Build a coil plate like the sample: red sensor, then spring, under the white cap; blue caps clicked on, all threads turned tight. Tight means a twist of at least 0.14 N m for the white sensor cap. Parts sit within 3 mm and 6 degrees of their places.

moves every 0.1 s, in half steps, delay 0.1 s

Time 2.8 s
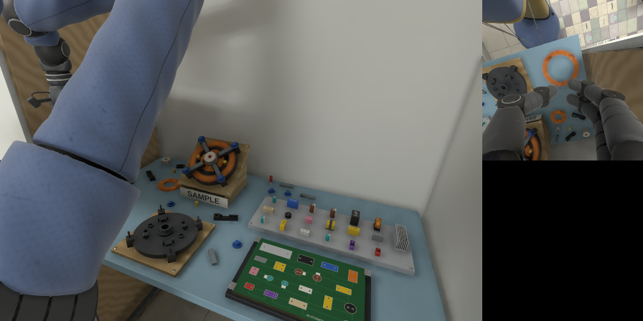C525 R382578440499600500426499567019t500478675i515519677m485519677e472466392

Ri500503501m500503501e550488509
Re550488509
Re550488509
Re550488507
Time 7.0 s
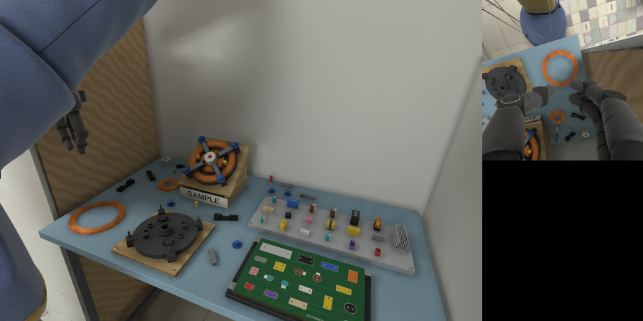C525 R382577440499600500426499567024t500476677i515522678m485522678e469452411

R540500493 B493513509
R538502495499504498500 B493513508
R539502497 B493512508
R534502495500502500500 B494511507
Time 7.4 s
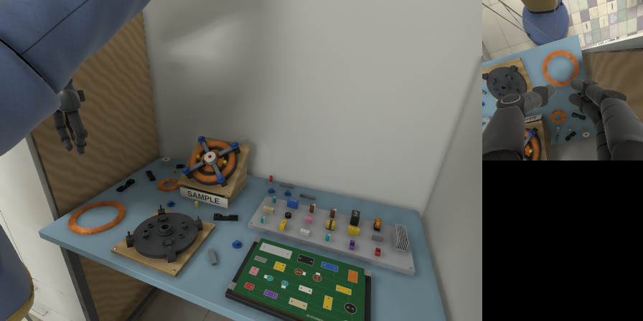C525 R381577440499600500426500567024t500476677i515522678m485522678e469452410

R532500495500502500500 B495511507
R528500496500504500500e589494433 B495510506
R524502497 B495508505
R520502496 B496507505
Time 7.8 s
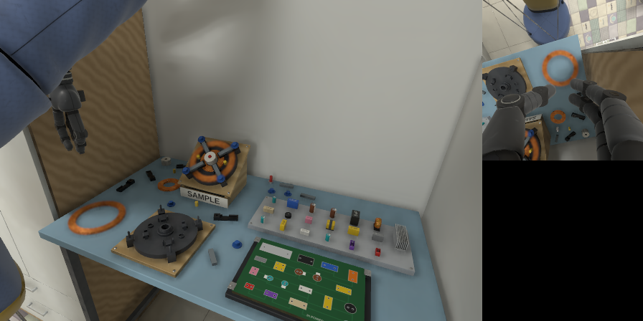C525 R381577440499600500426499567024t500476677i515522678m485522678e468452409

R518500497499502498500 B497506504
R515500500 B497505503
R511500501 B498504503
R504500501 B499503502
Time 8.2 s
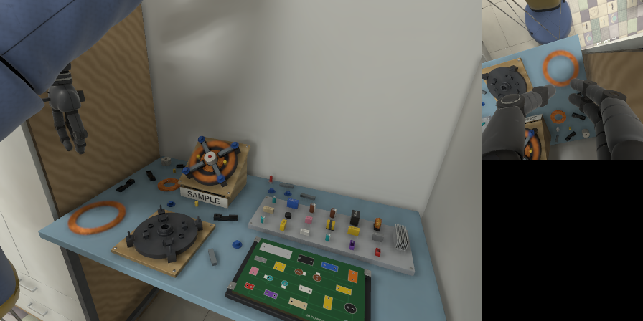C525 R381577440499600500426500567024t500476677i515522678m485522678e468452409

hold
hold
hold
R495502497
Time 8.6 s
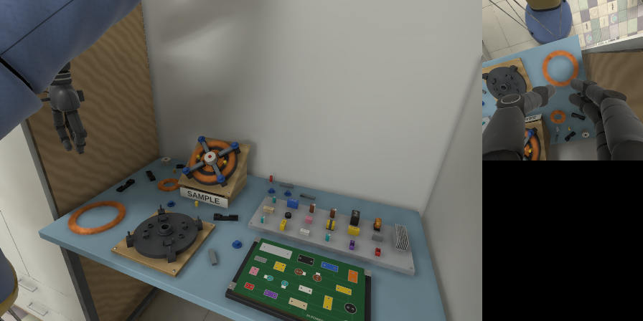C525 R381577440500600500426500567024t500476677i515522678m485522678e467452409

hold
Re567498458
R497502503e568494460
Re569494464
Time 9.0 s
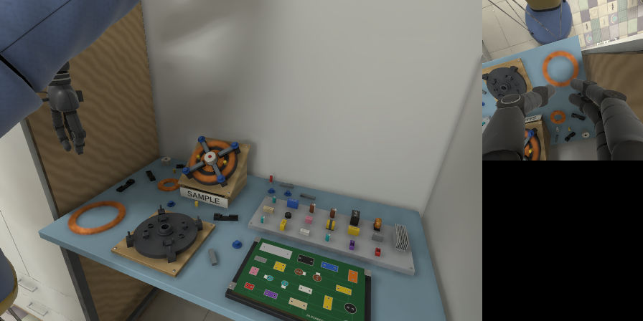C525 R381577440500600500426500567024t500476677i515522678m485522678e467451410

Re569494466
Re569490466
Re570488468
R498502501e568486470
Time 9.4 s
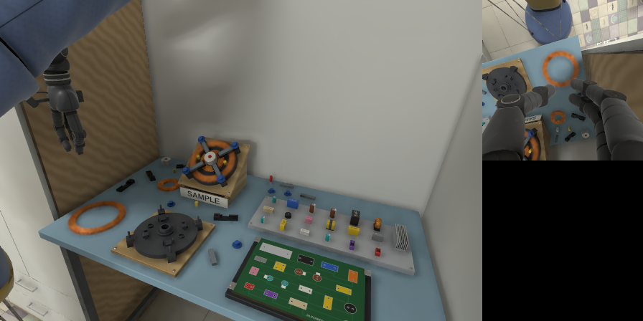C525 R381578440500600500426500567024t500476677i515522678m485522678e466449412

Re569486472
Re569486472
Re569486472
Re569486472
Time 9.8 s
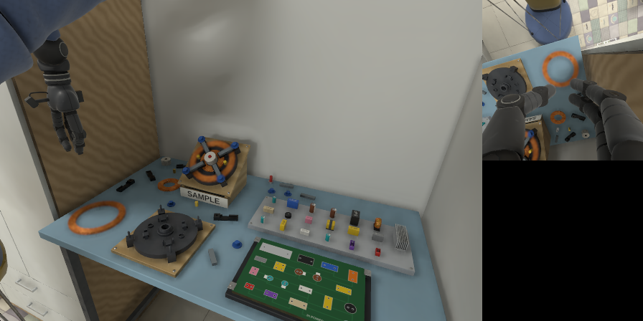C525 R381578440500600500426500567024t500476677i515522678m485522678e466447416

Re569486472
Re568484470
Re568486470
R499500502e568486470
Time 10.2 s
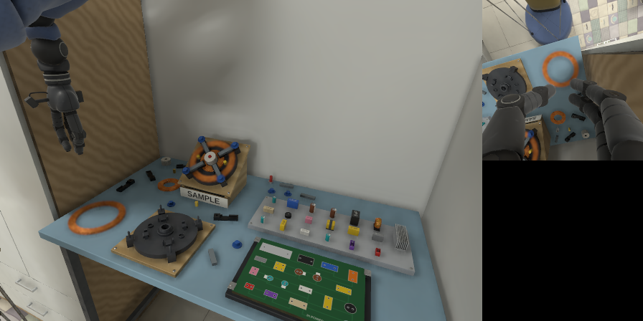C525 R381578440500600500426500567024t500476677i515522678m485522678e465444421

Re568484470
Re568486468
Re569488466
R498500501e571490463
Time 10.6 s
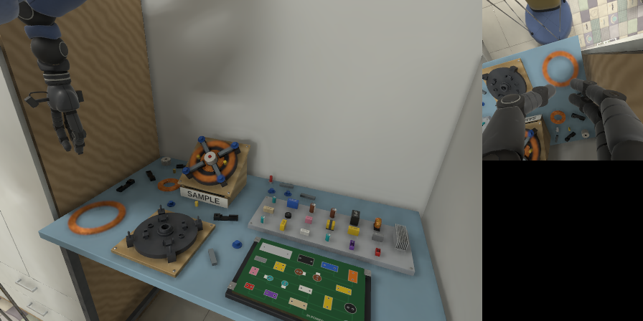C525 R381578440500600500426500567024t500476677i515522678m485522678e465442424

Re570490461
hold
hold
hold
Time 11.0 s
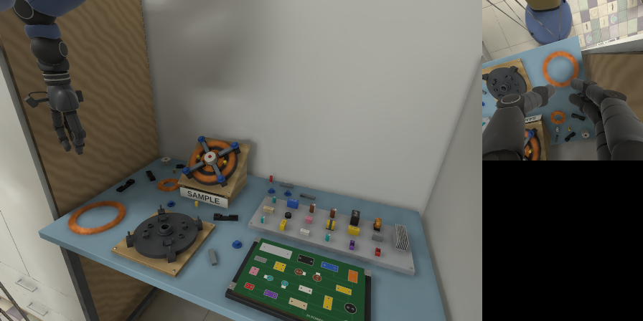C525 R381578439500600500426500567024t500476677i515522678m485522678e465441425

hold
hold
R509508504500498500500
R527516507500494500500
R551530512500490500500
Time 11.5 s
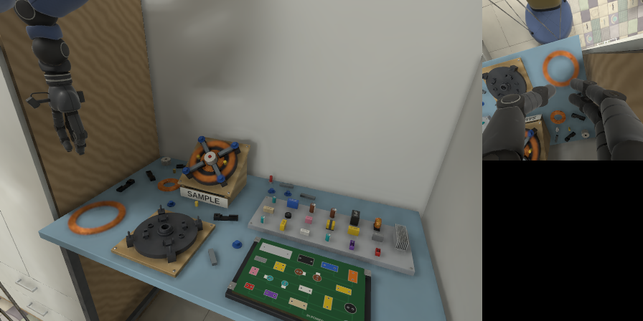C525 R382578440499600500425500566024t500476677i515522678m485522678e465441425

R573544515500488500500
R584552518500486500500e626524423
R590554518499484498500
R588554519501482498500
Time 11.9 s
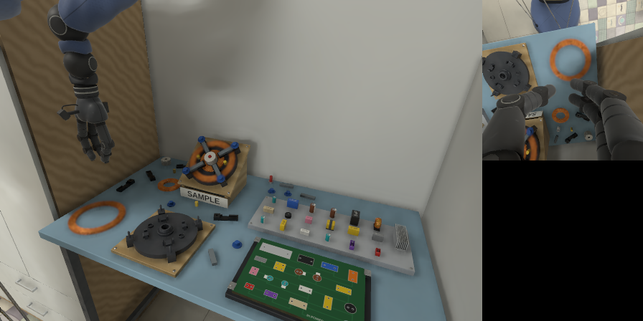C525 R399588443499600500419500559024t500476677i515522678m485522678e477447420

R588554517502484499500
R590554518500484500500e612530412
R590556518499484498500e605526414
R588556519501484498500e600528413
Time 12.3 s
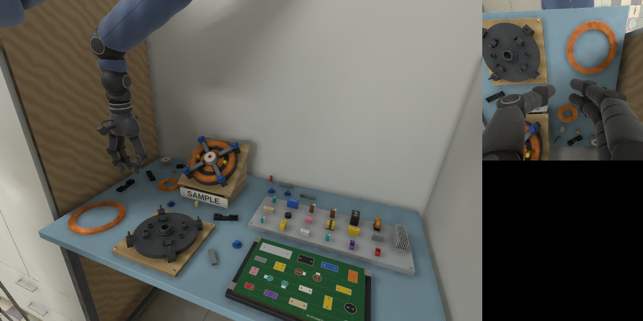C525 R418599447499600499412500548024t500476677i515522678m485522678e490454413

R588556519502484499500e601530409
R588556519500484500500e606552405
R588556519499484498500e608572403
R588558519501484498500e606580397
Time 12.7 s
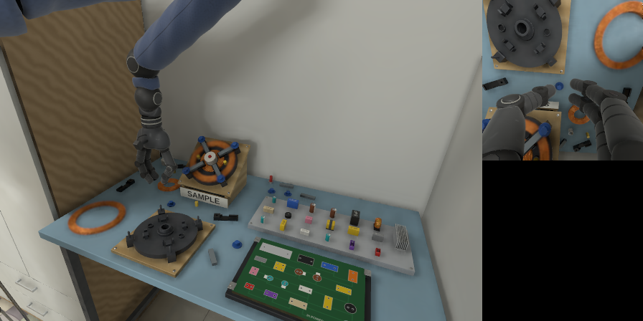C525 R438612451499600499407499537024t500476677i515522678m485522678e501462406

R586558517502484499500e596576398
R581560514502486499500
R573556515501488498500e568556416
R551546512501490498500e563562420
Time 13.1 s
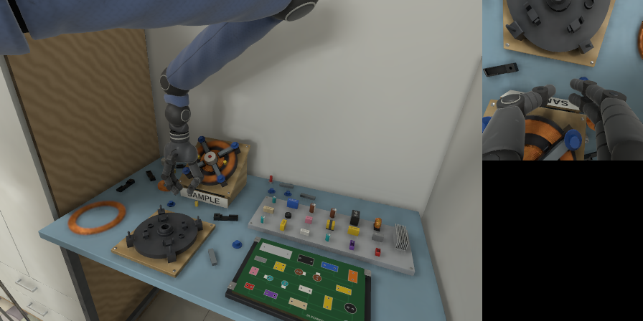C525 R457624454499600500403499526024t500476677i515522678m485522678e512477396

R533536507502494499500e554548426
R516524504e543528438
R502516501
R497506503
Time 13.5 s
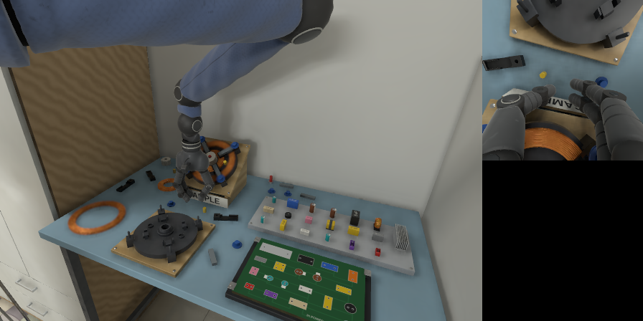C525 R464631456499600500403499522024t500476677i515522678m485522678e516486392

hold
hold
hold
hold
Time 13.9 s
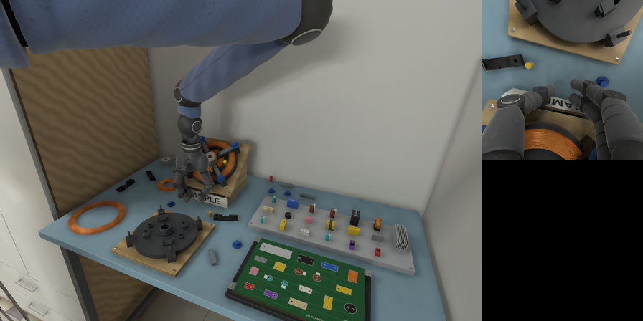C525 R464632456500600501403499522024t500476677i515522678m485522678e516487392

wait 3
R498492499499498498500
R498484492499494498500
R494480473500486500500
R490484449498478501500
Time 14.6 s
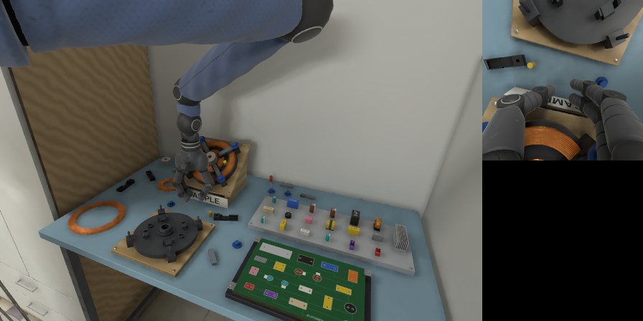C525 R464630455500600501402500520024t500476677i515522678m485522678e517485392

R490488436498472501500e553484414
R495494437500468500500
R513498459500466500500e559508400
R535504486498468501500e558528398
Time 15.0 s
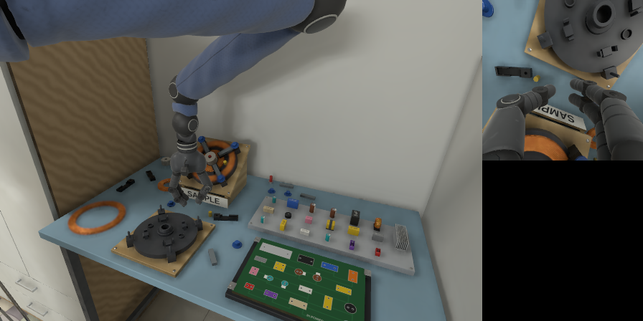C525 R463627443500600501400500501024t500476677i515522678m485522678e521481385

R555508509498470501500e551518409
R560510522498472501500e539510425
R547514520500478500500e533506434
R528518511500484500500e531514439
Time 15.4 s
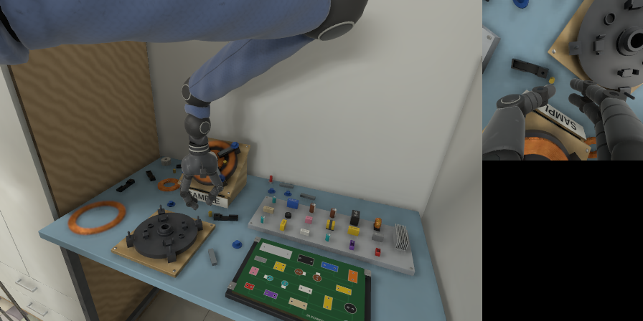C525 R474628443500600500403500477024t500476677i515522678m485522678e525484378

R514512506e531510441
R502514499499498498500
R498506501
R496508499
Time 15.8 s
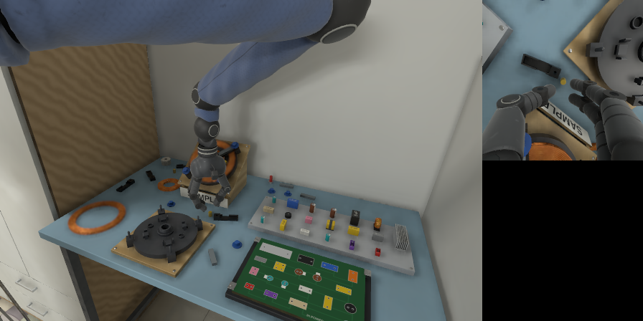C525 R478631444500600500405500470024t500476677i515522678m485522678e525485377

hold
hold
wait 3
R496510499
R496520499
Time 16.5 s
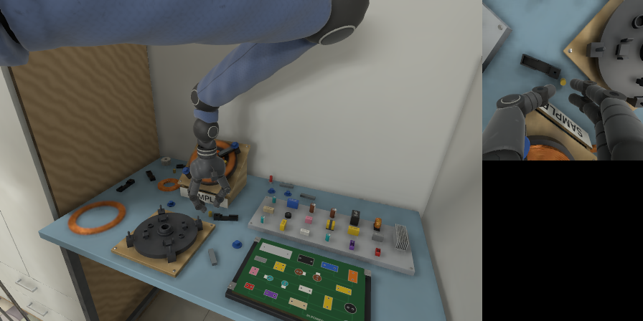C525 R478632444500600500405500470024t500476677i515522678m485522678e525485378

R496526501
R496524501e531536441
R496520501e536540436
R498514499
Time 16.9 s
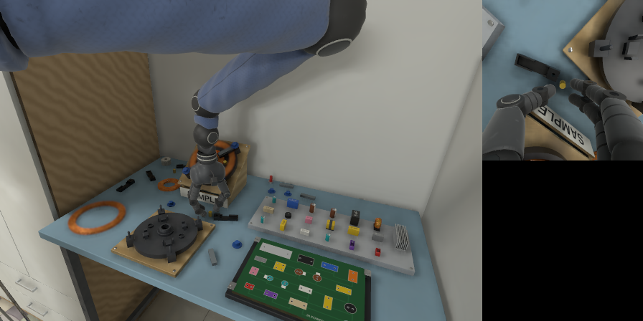C525 R478637444500600500404500470024t500476677i515522678m485522678e525490378

hold
hold
hold
hold
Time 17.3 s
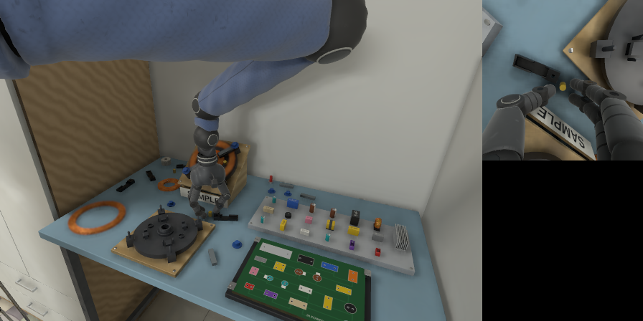C525 R478638444500600500405500470024t500476677i515522678m485522678e526492377

Rt500504500i500495500m500495500
Rt500505500
Rt500505500i500494500m500494500
Rt500505500i500494500m500494500
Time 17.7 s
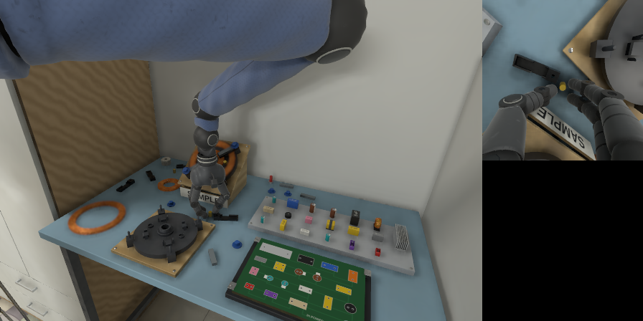C525 R478638444500600500405500470017t500480677i515519678m485519678e526492377

Rt500505500i500494500m500494500
Rt500505500i500494500m500494500
Rt500505500i500494500m500494500
Rt500499500i500499500m500494500
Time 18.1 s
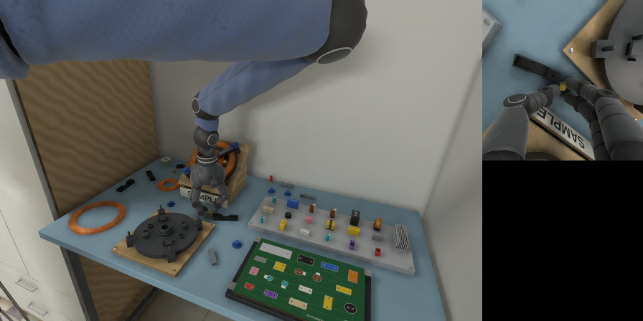C525 R478638444500600500405500470006t500485677i515513679m485512678e526492377

Rt500502499i500497498m500499499
Rt500505497i500495497m500498498
Rt500507497i500494497m500498498
R496494501
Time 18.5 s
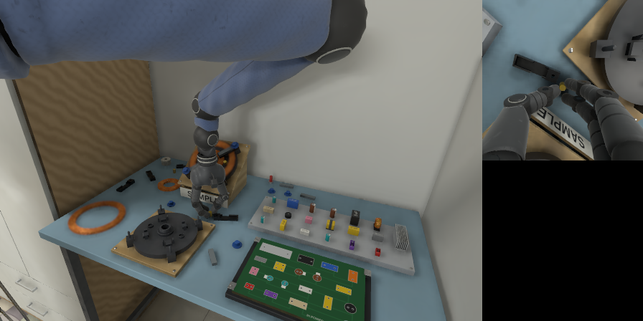C525 R478638444500600500405500470002t500486676i515512678m485508677e526492377

R496488501
R496482501e532502437
R498480501
R498486501
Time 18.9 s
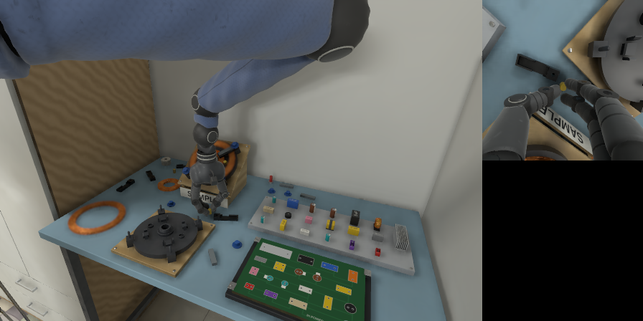C525 R478635444500600500405500470001t500487676i515513678m485507677e526492376

hold
hold
hold
R491490498498502501500
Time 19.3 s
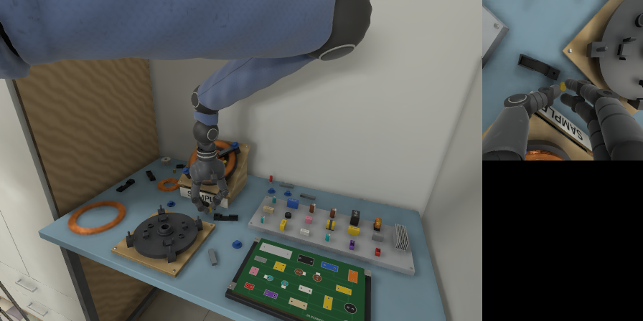C525 R478633444500600500405500470001t500487676i515513678m485507676e526491376

R481478493498506501500
R457470481494516500500
R432470467487526499500
R414474462484532501500e510498483
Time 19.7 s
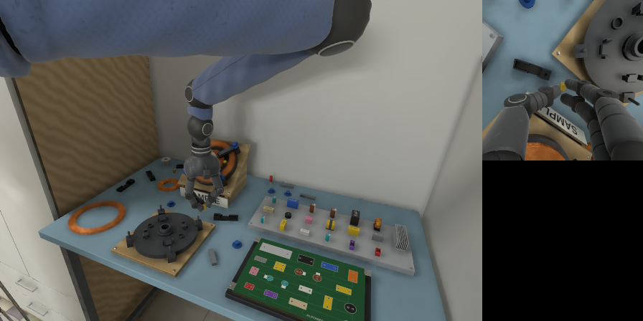C525 R472628441500600497402499479001t500487676i515513678m485507676e526489377

R409482459484534501500
R408486455482536501500
R410492455482536503500
R413496458485536504500e522522467
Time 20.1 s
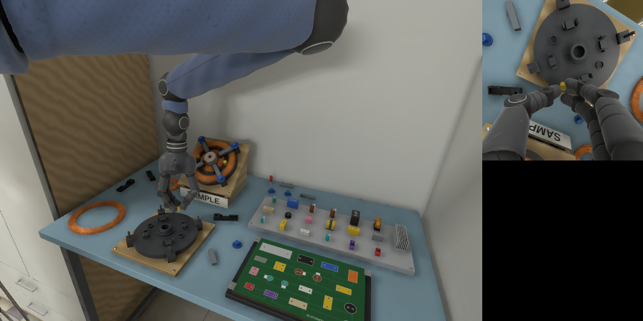C525 R453624431497599486400498505001t500487676i515513678m485507676e521490385

R418500459485534506500e526526459
R432508467487526506500e529528454
R454516478491518505500e533526447
R476518488
